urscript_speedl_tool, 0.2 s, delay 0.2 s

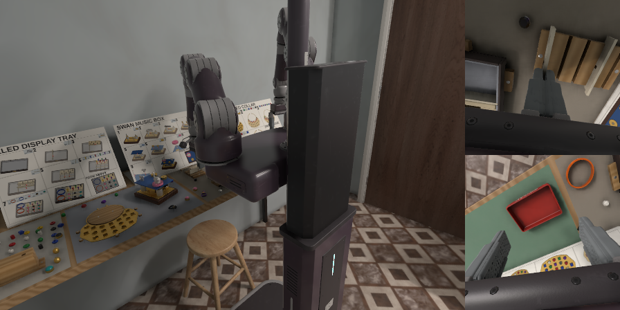R 221 320 1161, 0 100 1, -93 0 -36, 94. L -187 447 1046, 0 100 0, -65 -1 76, 3. Base. Camera 497, -3 36 93, 100 7 0

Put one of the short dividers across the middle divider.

speedl(in_tool([0.000, 0.000, 0.000, 0.00, 0.00, 0.00]), a=5) # right
rq_move(0) # right
speedl(in_tool([-0.080, -0.145, -0.023, -0.01, -0.02, -1.33]), a=5) # left
rq_move(255) # left
set_base([0.000, 0.000, 0.00])
